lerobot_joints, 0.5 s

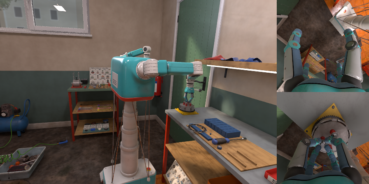R joints 89 27 -93 70 -82 72 62, 523 -84 97, 0 0 -100, -100 5 0, 16, tips 0 -15 123, 15 0 124, 0 15 124, -15 0 123. L joints 52 93 -20 129 -65 106 -34, 299 363 330, 0 0 -100, 0 -100 0, 126, tips 0 73 123, 73 0 123, 0 -73 123, -73 0 123. Torso joints 470. Base. Camera -366 -1096 482, 36 90 -24, 93 -36 3
{"right_j1.pos": 88.7, "right_j2.pos": 27.0, "right_j3.pos": -92.8, "right_j4.pos": 70.1, "right_j5.pos": -82.4, "right_j6.pos": 71.7, "right_j7.pos": 61.6, "right_grip.pos": 13, "right_thumb_x.pos": 0.0, "right_thumb_y.pos": -14.7, "right_thumb_z.pos": 123.0, "right_index_x.pos": 15.4, "right_index_y.pos": 0.0, "right_index_z.pos": 123.7, "right_middle_x.pos": 0.0, "right_middle_y.pos": 15.1, "right_middle_z.pos": 123.7, "right_ring_x.pos": -15.3, "right_ring_y.pos": 0.0, "right_ring_z.pos": 123.3, "left_j1.pos": 52.2, "left_j2.pos": 93.2, "left_j3.pos": -20.2, "left_j4.pos": 129.4, "left_j5.pos": -64.8, "left_j6.pos": 105.9, "left_j7.pos": -33.7, "left_grip.pos": 100, "left_thumb_x.pos": 0.0, "left_thumb_y.pos": 72.7, "left_thumb_z.pos": 123.1, "left_index_x.pos": 72.8, "left_index_y.pos": 0.0, "left_index_z.pos": 123.1, "left_middle_x.pos": 0.0, "left_middle_y.pos": -72.8, "left_middle_z.pos": 123.1, "left_ring_x.pos": -72.8, "left_ring_y.pos": 0.0, "left_ring_z.pos": 123.1, "t1.pos": 469.8, "forward.pos": 0.0, "left.pos": 0.0, "turn_left.pos": 0.0}

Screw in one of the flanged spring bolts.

{"right_j1.pos": 87.2, "right_j2.pos": 27.1, "right_j3.pos": -90.3, "right_j4.pos": 69.9, "right_j5.pos": -84.1, "right_j6.pos": 73.0, "right_j7.pos": 3.9, "right_grip.pos": 13, "right_thumb_x.pos": 0.0, "right_thumb_y.pos": -15.0, "right_thumb_z.pos": 123.6, "right_index_x.pos": 15.5, "right_index_y.pos": 0.0, "right_index_z.pos": 123.5, "right_middle_x.pos": 0.0, "right_middle_y.pos": 14.9, "right_middle_z.pos": 123.7, "right_ring_x.pos": -15.4, "right_ring_y.pos": 0.0, "right_ring_z.pos": 123.4, "left_j1.pos": 52.2, "left_j2.pos": 93.2, "left_j3.pos": -20.2, "left_j4.pos": 129.4, "left_j5.pos": -64.8, "left_j6.pos": 105.9, "left_j7.pos": -33.8, "left_grip.pos": 100, "left_thumb_x.pos": 0.0, "left_thumb_y.pos": 72.7, "left_thumb_z.pos": 123.1, "left_index_x.pos": 72.8, "left_index_y.pos": 0.0, "left_index_z.pos": 123.1, "left_middle_x.pos": 0.0, "left_middle_y.pos": -72.8, "left_middle_z.pos": 123.1, "left_ring_x.pos": -72.8, "left_ring_y.pos": 0.0, "left_ring_z.pos": 123.1, "t1.pos": 469.8, "forward.pos": 0.0, "left.pos": 0.0, "turn_left.pos": 0.0}
